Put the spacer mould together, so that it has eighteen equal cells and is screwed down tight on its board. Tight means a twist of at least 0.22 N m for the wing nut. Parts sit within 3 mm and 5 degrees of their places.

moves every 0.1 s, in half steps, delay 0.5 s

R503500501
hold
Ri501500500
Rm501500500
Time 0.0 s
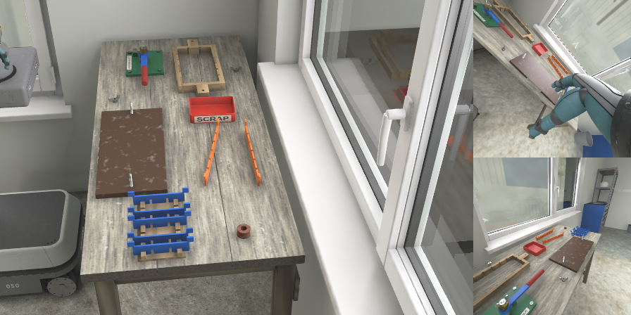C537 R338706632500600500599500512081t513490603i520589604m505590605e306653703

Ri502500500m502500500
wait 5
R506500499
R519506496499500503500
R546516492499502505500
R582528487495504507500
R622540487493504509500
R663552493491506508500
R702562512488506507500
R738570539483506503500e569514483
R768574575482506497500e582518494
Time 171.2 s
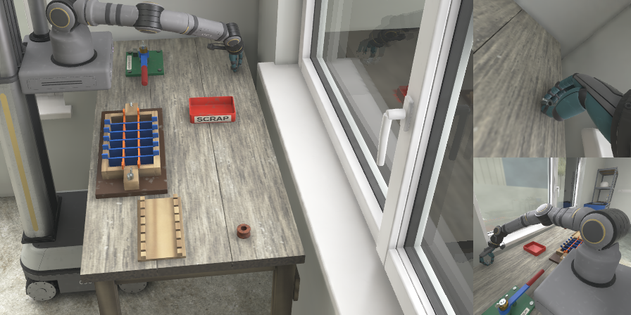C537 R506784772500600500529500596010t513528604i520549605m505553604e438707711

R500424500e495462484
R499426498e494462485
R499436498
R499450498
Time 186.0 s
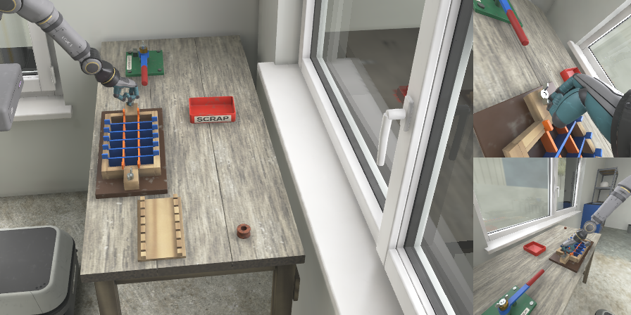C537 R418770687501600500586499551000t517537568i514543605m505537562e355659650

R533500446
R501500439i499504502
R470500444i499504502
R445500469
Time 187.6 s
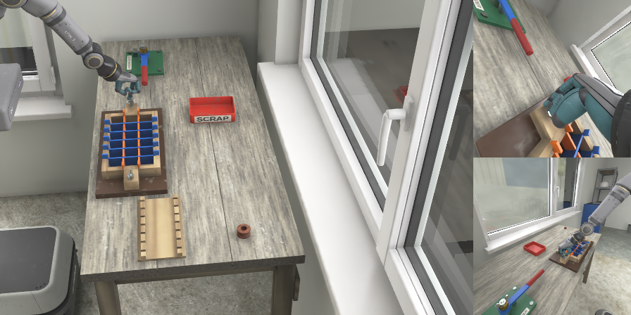C537 R422770695500600500586500551000t517537568i515536603m505537562e358662655

R445500529
R470502552i500498499
R502502566i500497499
R531500554i500497499
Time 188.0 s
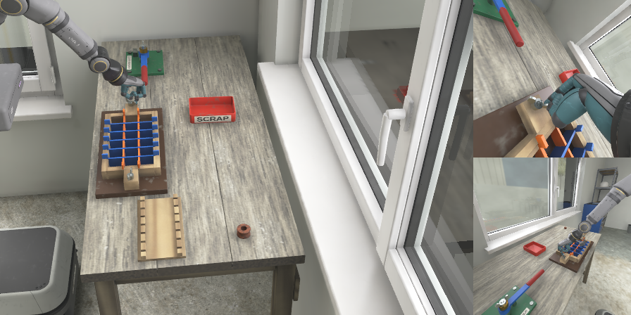C537 R424770687500600500586500551000t517537568i514543605m505537562e357662647

R556500528i500501500
R560500493i500501500
R549500460
R520500442
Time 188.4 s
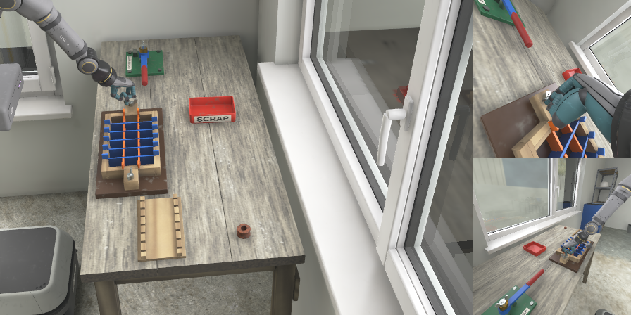C537 R416770690500600500586499551000t517537568i514541605m505537562e356660653

R486500436i499503501
R458500455
R438500485i499503501
R442500520i499504501
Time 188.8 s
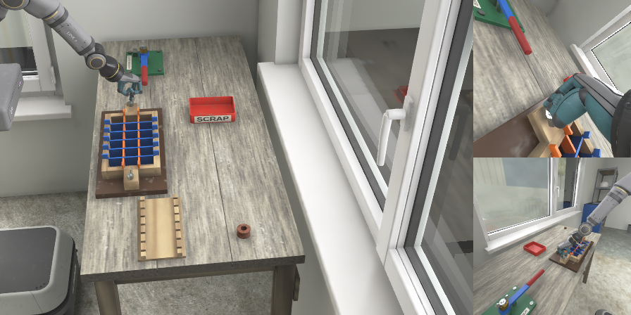C537 R424770694500600500586500551000t517536568i515536603m505537562e359663653

R461500548
R491500561
R524500558
R550500534
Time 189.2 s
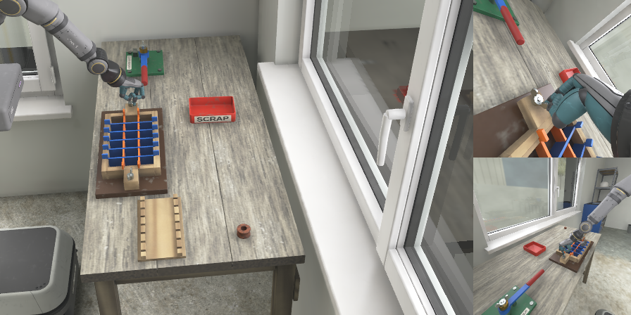C537 R422770686500600500586499551000t517537568i514540604m505537562e357662647

R563500500i499504501
R555500475
R534500464
R515500461
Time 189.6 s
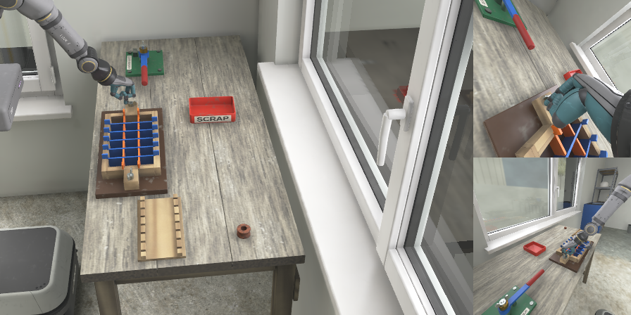C537 R416770692500600500586500551000t517537568i515539604m505537562e356660654

R500500465i499505502
R489500465i499504501
R475500466i499504501
R467500471i499502501
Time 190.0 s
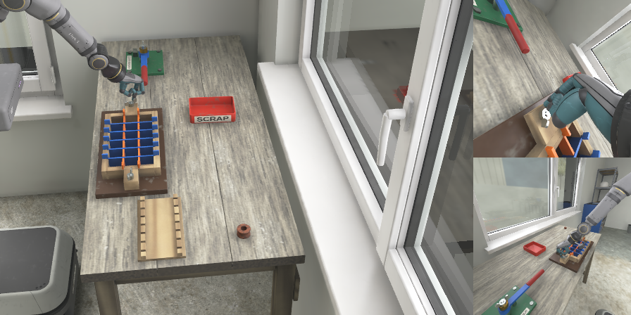C537 R425771693500600500586500551000t517537568i515538604m505537562e359664653

R461500477i501496499
R465502483i501493498
R474502487
R482504492499500503500i501489498
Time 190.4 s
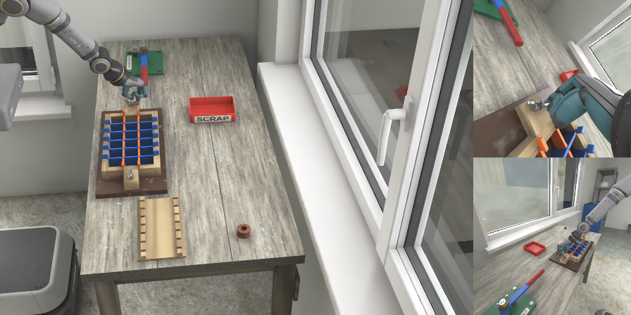C537 R425771688500600500586500551000t517537568i514544606m505537562e359664648

Ri502485496
Ri503483496
Ri503479495
Ri504477494
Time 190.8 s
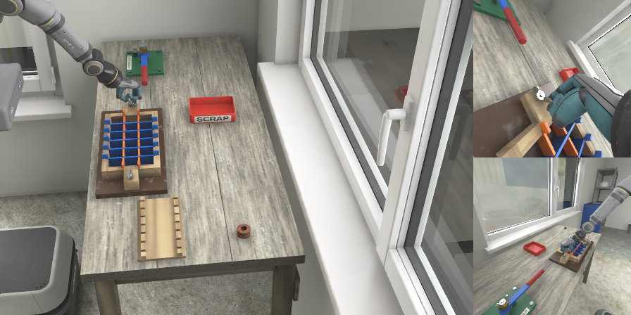C537 R421770685501600500586499551000t517537568i513553607m505537562e356662646

R485502495i504476493
R479502492i504476493
R477502493i504475492
R478504494i503473491
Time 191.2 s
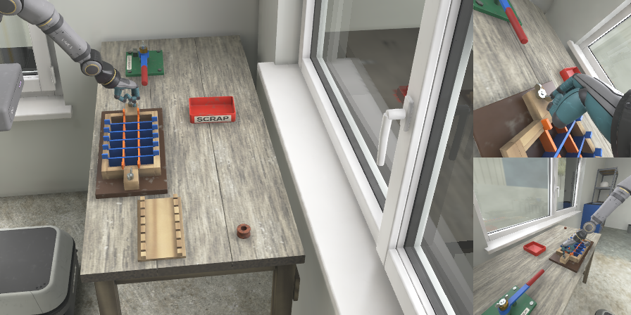C537 R420770685501600500586499551000t517537568i512556608m505537562e356662646

hold
Ri505472490
Ri506470489
Ri506469488
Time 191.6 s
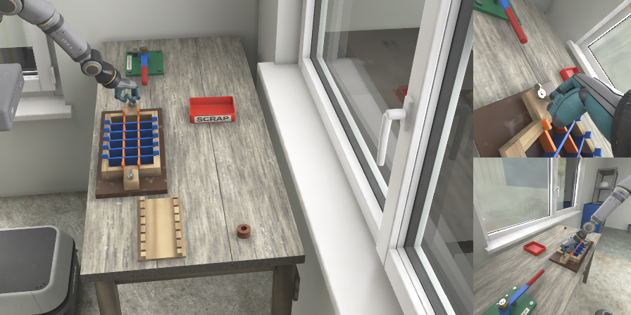C537 R421770685501600500586499551000t517537568i515554608m505537562e356661646

Ri506467487
R491502496i507466486
R505502501i507466485
R516502504i507467485
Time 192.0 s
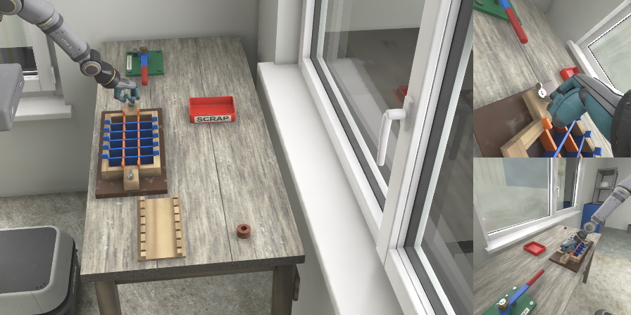C537 R420770685501600500586499551000t517537568i512553608m505537562e356661646

R522498506i507468484
R519490505i507471484
R511478503i506475485
R503466501
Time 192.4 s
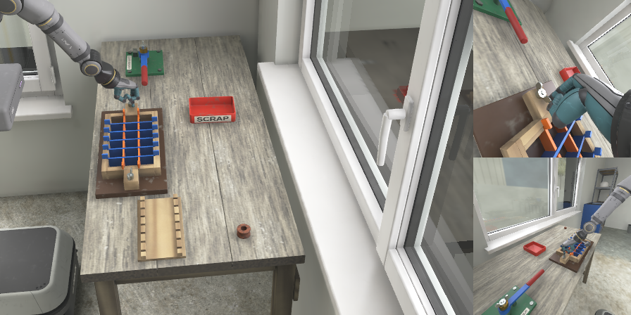C537 R421770685501600500586499551000t517537568i513549607m505537562e356662646

R497458499i504483488
R495446499i504486490
R492428498i499505503
R487410498i497513507
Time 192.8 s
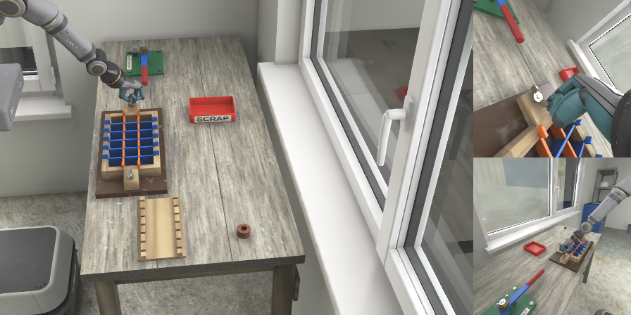C537 R425770686500600500586500551000t517536568i516534602m505537562e358663647

R481396495i498512506
R475388494
R471384494i500502501
R473394493
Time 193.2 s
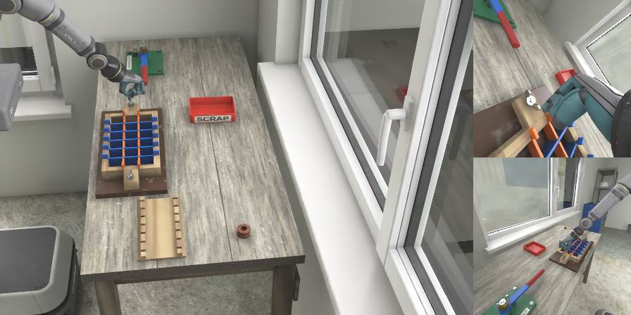C537 R425763686500600500586500551000t517535568i517526597m505537562e354659647

R476412495i499501500
R484438496i499501500
hold
hold
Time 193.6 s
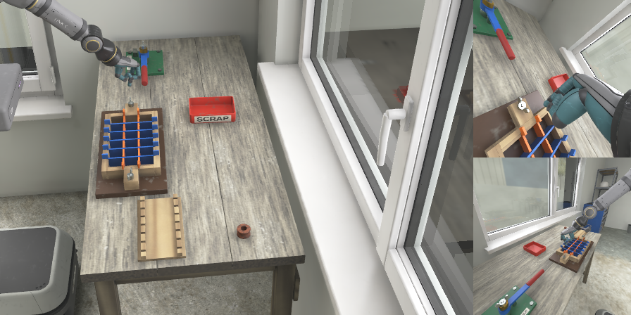C537 R422747686500600500586500551000t517537568i515538604m505537562e342650645

hold
hold
hold
Rt500500502i500503501
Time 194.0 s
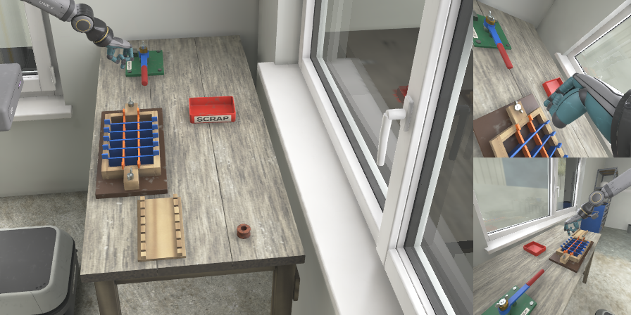C537 R418733685500600500586500551000t517537568i515539604m505537562e334646646

Rt500499515i499515504m500501510
Rt498484532i501530504m499511529
Rt496465533i504538500m499537539
Rt496456520i504532497m501549530
Ri505521496m501540513
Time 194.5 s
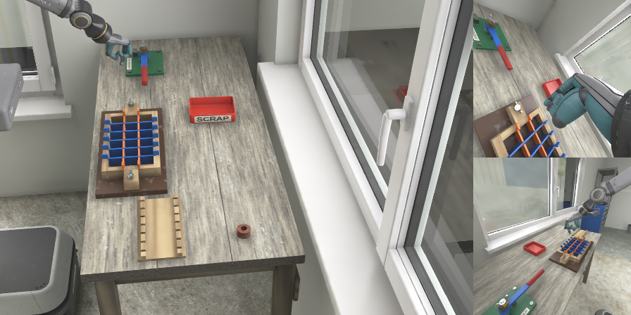C537 R418732685500600500586500551000t517537568i514540604m505537562e333645646

Rm501522502
Rt500494498
Rt500497499
hold
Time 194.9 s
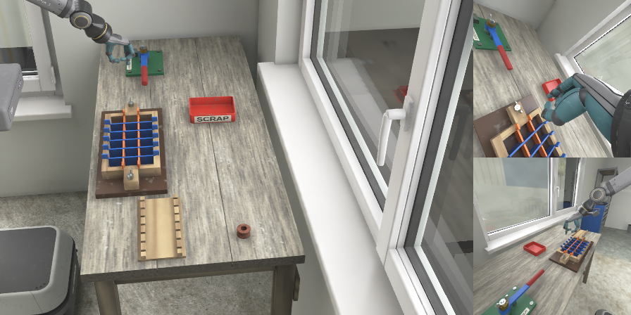C537 R418732685500600500586500551038t514515603i516573608m504558600e333646646

Ri500501500
hold
hold
hold
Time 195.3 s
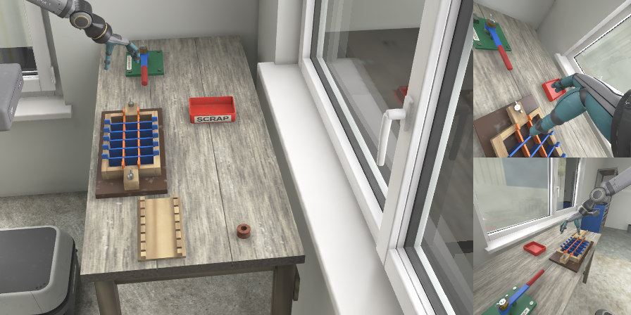C537 R418732685500600500586500551081t513491604i520588605m505589606e333646646

hold
hold
hold
hold
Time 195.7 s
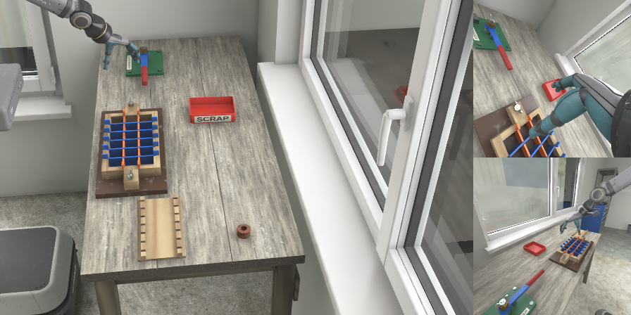C537 R418732685500600500586500551081t513490603i520588605m505590606e333646646

hold
hold
hold
hold
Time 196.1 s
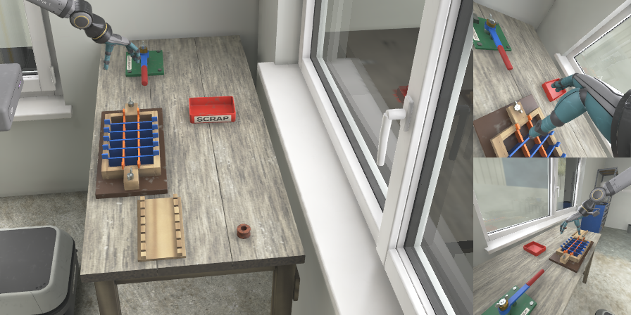C537 R418732685500600500586500551081t513490603i520588605m505590606e333646646

done
